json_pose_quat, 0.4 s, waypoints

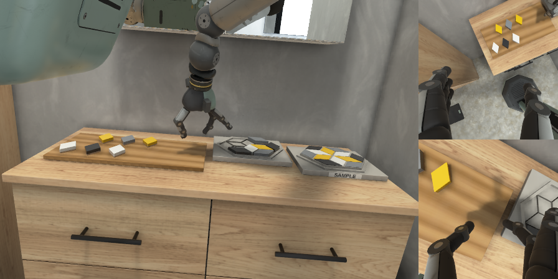R 622 -199 83, 35 5 -94, 44 -89 11, 52, tips 0 -35 145, 23 100 131, 0 34 146, -23 103 129. L 426 265 333, 41 -13 -90, -51 -85 -11, 126, tips 0 76 145, 23 -74 147, 0 -74 147, -23 -74 147. Base. Camera -208 -209 315, 96 -4 -29, -2 -100 7
{"right": {"position": [0.622, -0.199, 0.083], "rotation": [0.016, 0.956, 0.232, 0.178], "gripper": 0.052, "thumb": [0.000, -0.035, 0.145], "index": [0.023, 0.100, 0.131], "middle": [0.000, 0.034, 0.146], "ring": [-0.023, 0.103, 0.129]}, "left": {"position": [0.426, 0.265, 0.333], "rotation": [0.007, 0.937, -0.271, 0.221], "gripper": 0.126, "thumb": [0.000, 0.076, 0.145], "index": [0.023, -0.074, 0.147], "middle": [0.000, -0.074, 0.147], "ring": [-0.023, -0.074, 0.147]}, "base": [0.000, 0.000, 0.000]}

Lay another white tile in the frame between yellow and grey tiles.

{"right": {"position": [0.607, -0.045, 0.085], "rotation": [-0.004, 0.956, 0.210, 0.203], "thumb": [0.000, -0.036, 0.145], "index": [0.023, 0.103, 0.129]}, "left": {"rotation": [0.008, 0.937, -0.271, 0.222]}}
